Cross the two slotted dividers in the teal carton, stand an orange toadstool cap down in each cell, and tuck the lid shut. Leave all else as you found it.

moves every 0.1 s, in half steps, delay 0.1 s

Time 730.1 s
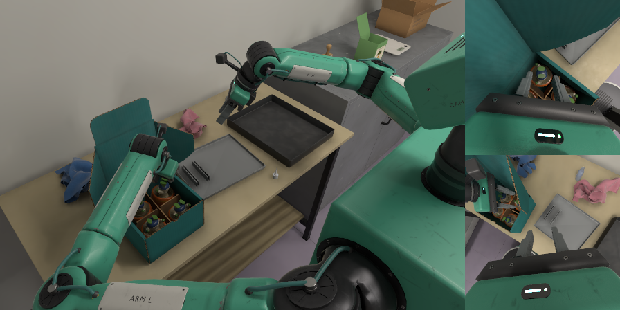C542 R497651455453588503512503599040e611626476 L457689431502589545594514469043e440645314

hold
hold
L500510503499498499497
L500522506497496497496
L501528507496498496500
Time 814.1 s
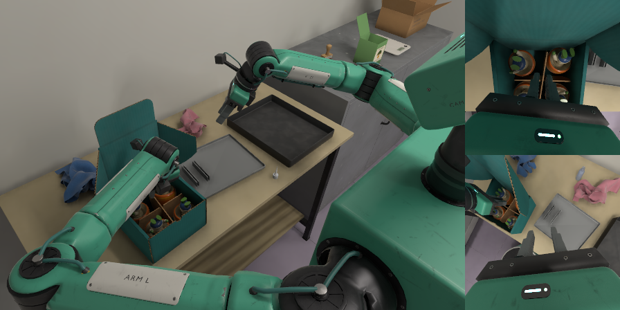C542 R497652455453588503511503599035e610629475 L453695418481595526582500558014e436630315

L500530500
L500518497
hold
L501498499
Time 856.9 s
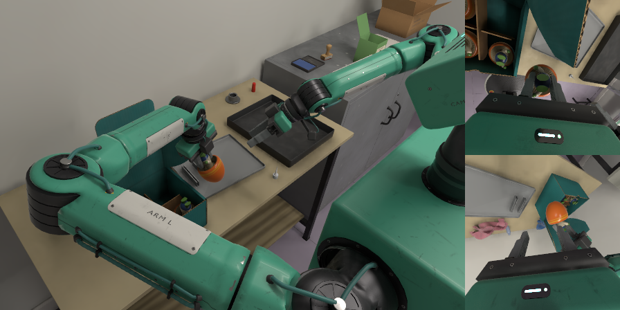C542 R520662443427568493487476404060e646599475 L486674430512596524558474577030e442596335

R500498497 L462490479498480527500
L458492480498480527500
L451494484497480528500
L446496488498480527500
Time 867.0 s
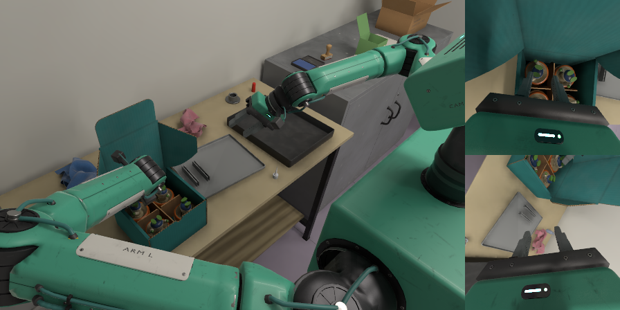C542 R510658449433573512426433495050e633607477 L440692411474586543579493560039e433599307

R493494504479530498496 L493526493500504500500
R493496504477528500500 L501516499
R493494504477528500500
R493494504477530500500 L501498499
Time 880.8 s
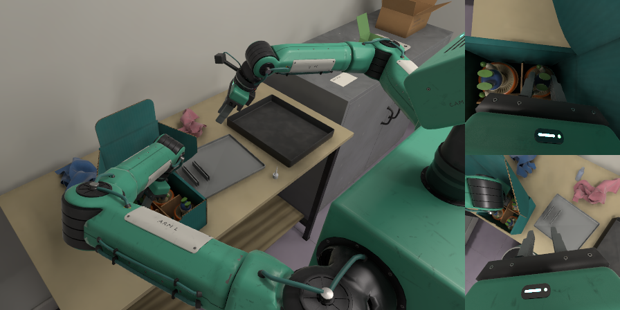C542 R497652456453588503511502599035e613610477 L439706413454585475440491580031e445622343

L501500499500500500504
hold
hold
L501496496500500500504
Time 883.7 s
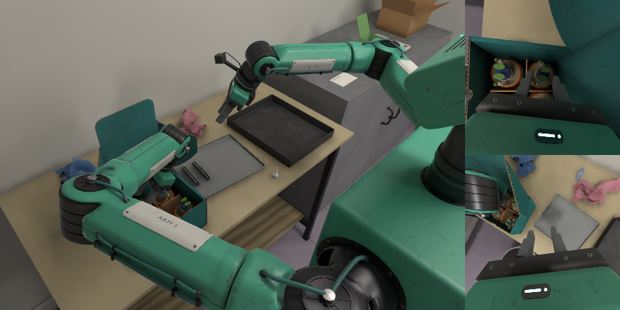C542 R497652456453588503511502599035e613610477 L444696414456586475440492579043e444617342

L521470468510494482500e478484457
L524474462511492477500
L530482459513492476500
L534490461513490476500
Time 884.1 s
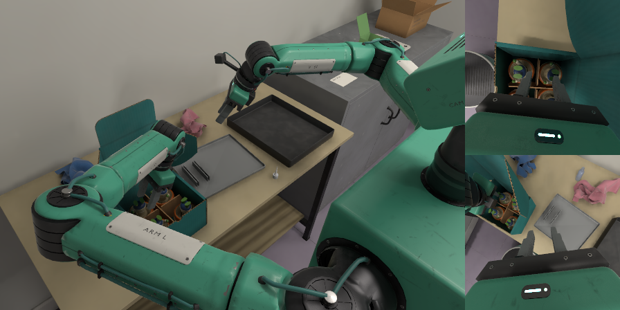C542 R497652455453588503511502599035e613610477 L449691406471594481435495576043e438614330

L536498462513490476500
L534506466513492476500
L524516476509494483500
L511520486
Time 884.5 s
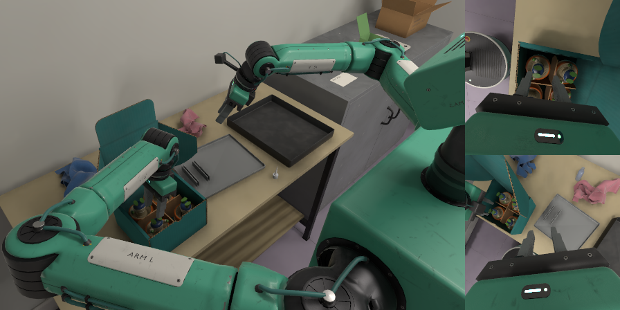C542 R497652455453588503511502599035e613610477 L455692399487598488430500571043e435617319

L506514494
L501504499501500499500
hold
L501498499500500500500
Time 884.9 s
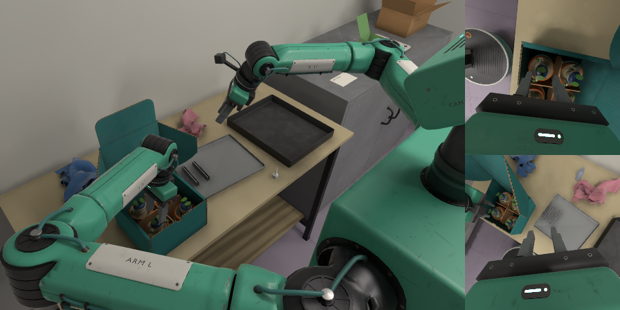C542 R497652456453588503511502599035e613610477 L456695399489599489430500571043e435619318

hold
hold
L501506496
L500514492
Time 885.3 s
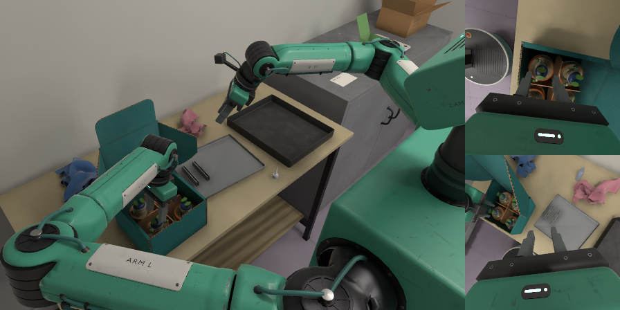C542 R497652456453588503511502599035e613610477 L456695399489599488430500571043e435619318

L500518492500498500500
L499518493
L499518496
L499518496
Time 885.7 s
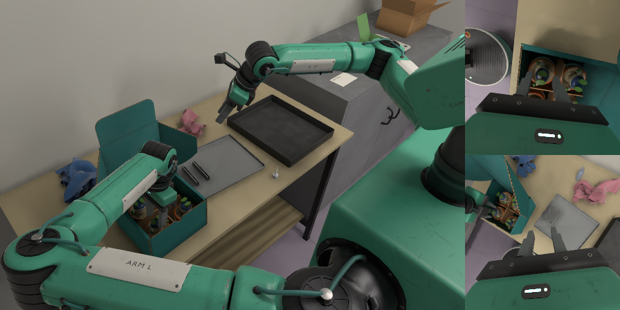C542 R497652455453588503511502599035e613610477 L455699398489599488429500570043e435621317

L500518497
L499518496
L499518496
L499516496
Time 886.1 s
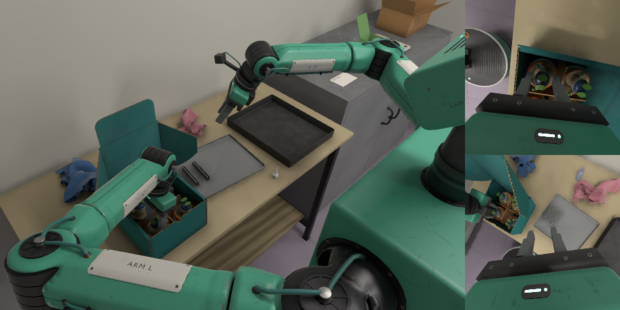C542 R497652455453588503511502599035e613610477 L455704397489599488429500571043e435623317

L500508497
hold
hold
L501502499
L501506499
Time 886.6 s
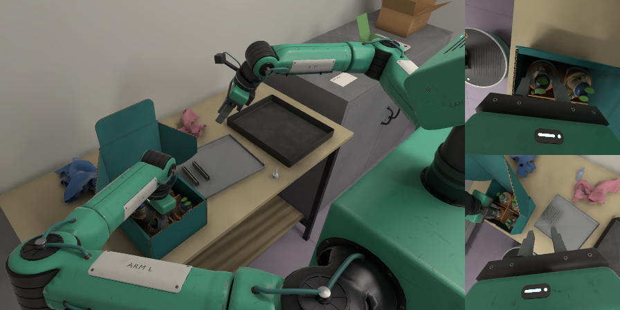C542 R497652455453588503511502599035e613610477 L455705397489599488429500571043e435624317

L503508497
L503506497
hold
hold
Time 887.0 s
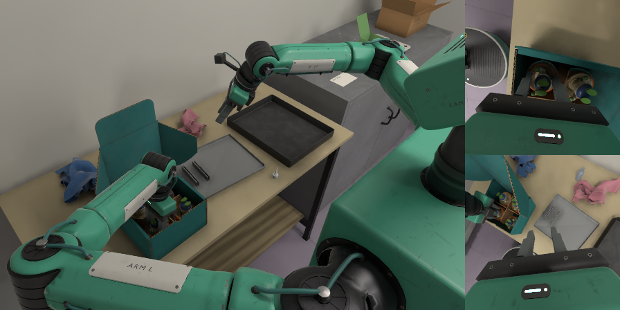C542 R497652455453588503511502599035e613610477 L455707397489599488429500571043e435625317

L501498499501500501497
L501498499501500501496
hold
hold
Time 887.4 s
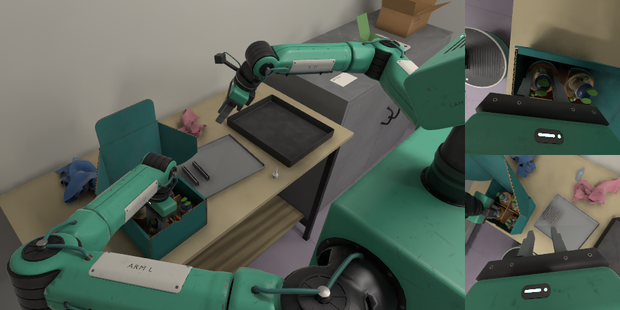C542 R497652455453588503511502599035e613610477 L455707397488599489429500571039e435625317

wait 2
L501498499500500500497
L501498499500500500496
hold
L501498499500500500497
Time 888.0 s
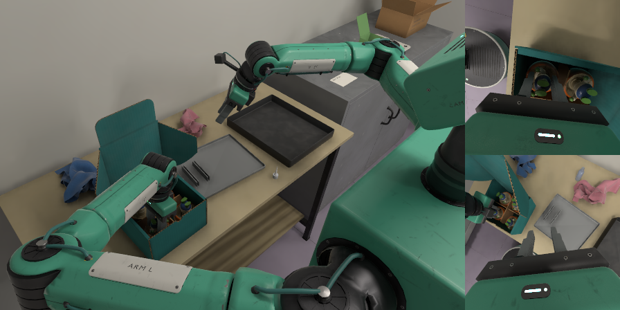C542 R497652455453588503511502599035e613610477 L455707397488599489429500571035e435625317

hold
L501498499500500500497
hold
hold
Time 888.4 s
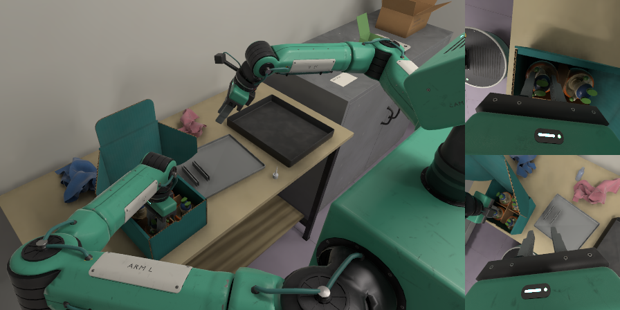C542 R497652455453588503511502599035e613610477 L455707397489599489429500571030e435625317

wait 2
L501498499500500500495
hold
L501496499500500500495
hold
L501492499
L501490499
hold
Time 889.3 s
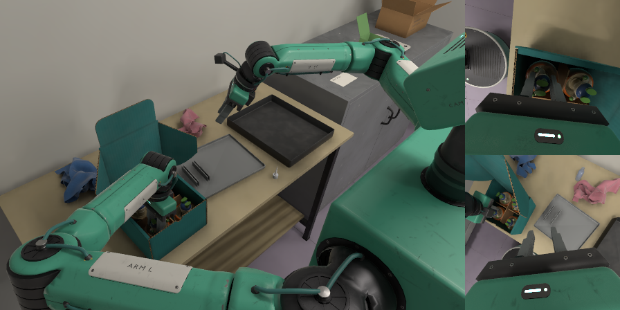C542 R497652455453588503511502599035e613610477 L455706397489599489429500571030e435624317

L501494499
hold
hold
hold
L500498500500516500500e500490506
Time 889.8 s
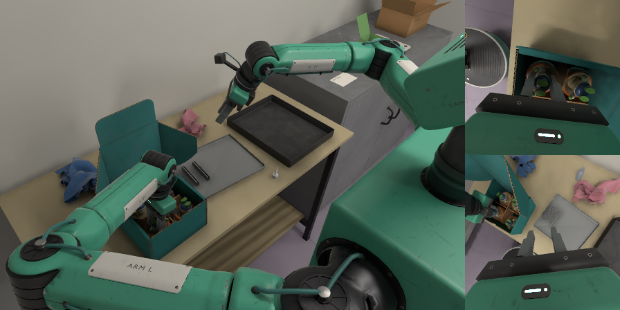C542 R497652455453588503511502599035e613610477 L455705397489599489429500571030e435624317

L497496500501532499500
L497496500500536497500
L499498499499536499500
L500498500500538500500
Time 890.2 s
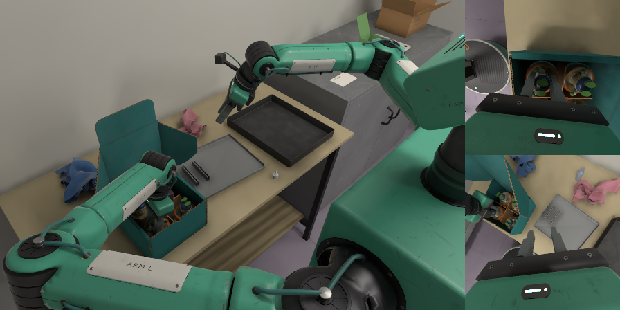C542 R497652455453588503511502599035e613610477 L454705397488599491446501584030e435622316

L501496501500538500500
L501496501500536500500
L501498499500536500500
L501498499500536500500
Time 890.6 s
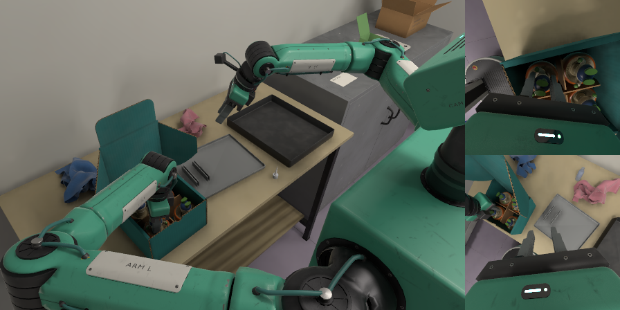C542 R497652456453588503511502599035e613610477 L454705397486599494472502596030e434622315

L501498501503538500500
L501498501503538500500
L501498499500536500500e500492503
L500496500500536500500
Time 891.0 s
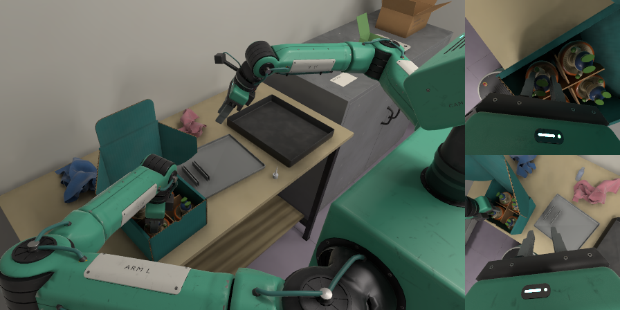C542 R497652455453588503511502599035e613610477 L454705398485599499500501600030e434620314

L501496501500536500500
L503498500500536500500
L503498500500538500500
L503498500500538500500
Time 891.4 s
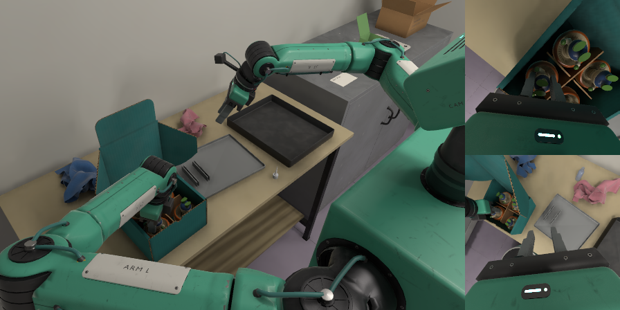C542 R497652455453588503511502599035e613610477 L454705398486599503528501596030e434619312

L503498500500536500500
L501498499500536500500
L501498499501536501500e499490496
L503498500501536501500
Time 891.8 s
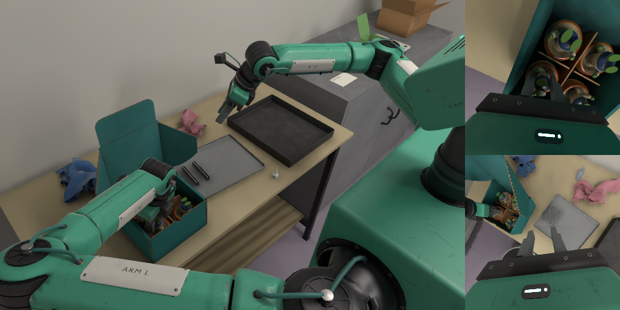C542 R497652455453588503511502599035e613610477 L454705398487599506554501584030e433618311

L503496500500536500500
L503498500500536500500
L503498500500538500500
L503498500500538500500
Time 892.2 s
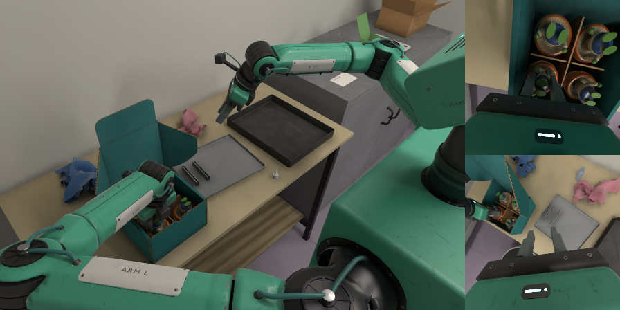C542 R497652455453588503511502599035e613610477 L455705398489599510575501566030e433618309

L503496500500534500500
L503496500500520500500
L501498499
hold
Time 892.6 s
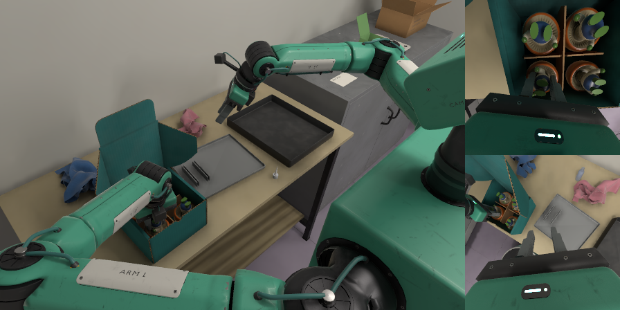C542 R497652455453588503511502599035e613610477 L455705399492599512587501550030e433617309

L501498499500500500500
hold
L501498499500502500500
L504498499500514500500
L504498499500528500500
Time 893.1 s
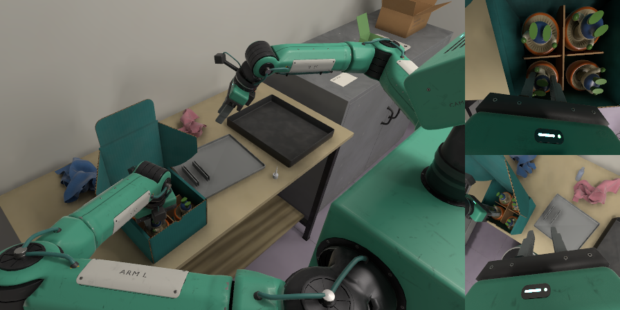C542 R497652455453588503511502599035e613610477 L455705399493599512589501546030e433617308

L503498497503534500500
L501498499503536500500e500494500
L503498500500536500500
L503496500500534500500
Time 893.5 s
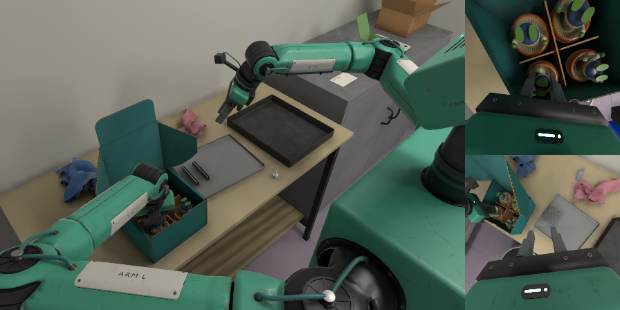C542 R497652455453588503511502599035e613610477 L455705399496599514598501520030e433616307

L504496499500534500500
L503496497501534501500
L503498497501534501500
L504498499500536500500
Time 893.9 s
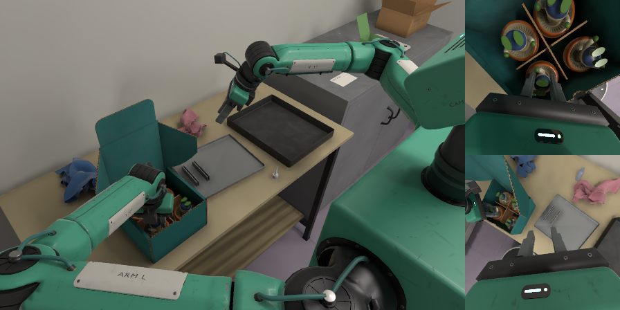C542 R497652455453588503511502599035e613610477 L456705398500599515600501494030e432616306

L504498499500536500500
L503498500500534500500
L501498499500534500500
L503498497500534500500e501496510
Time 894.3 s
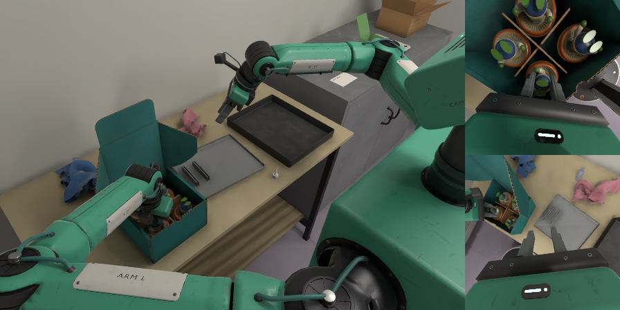C542 R497652455453588503511502599035e613610477 L456705399504599514595501468030e432616306

L503498497500534500500
L504496499500536500500
L504498499500536500500
L501498499500534500500
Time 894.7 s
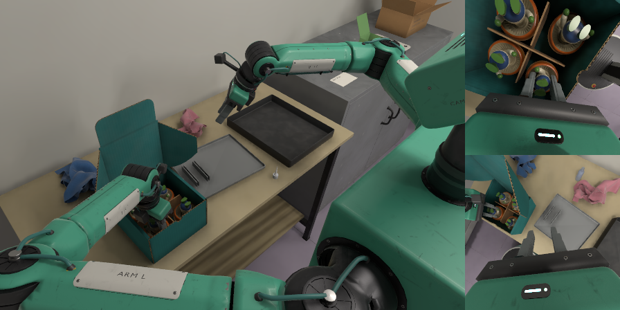C542 R497652455453588503511502599035e613610477 L456705398508599512583501444030e432616306

L501498499500534500500
L503498497500534500500
L504498499500534500500
L503498500501534501500
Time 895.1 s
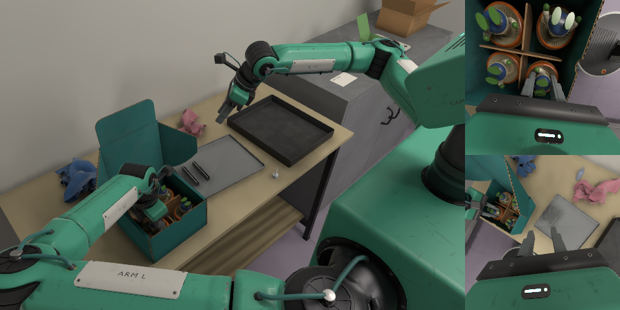C542 R497652455453588503511502599035e613610477 L456705398511599510565500424030e433616307

L501498499501534501500
L501498499500534500500
L503498500500534500500e501498513
L501498499499536501500
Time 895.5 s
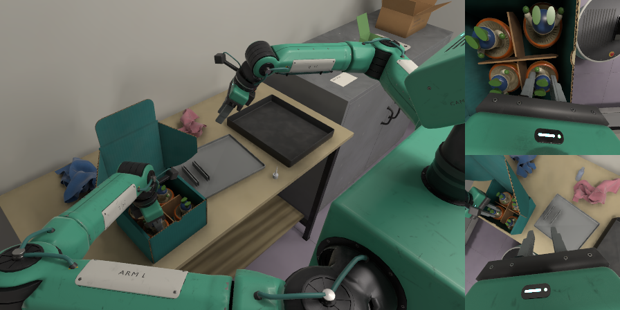C542 R497652455453588503511502599035e613610477 L456706398513599507543501410030e433617308

L501496499499536501500
L501496499500532500500
L503498497500520500500
hold
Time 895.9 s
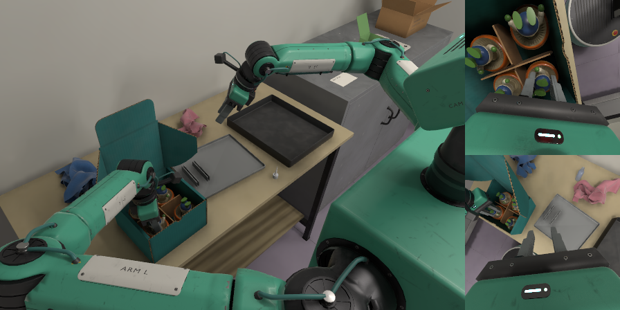C542 R497652455453588503511502599035e613610477 L456705398514599503522500402030e433617310

L503498500
hold
hold
hold
L500498500500498500500
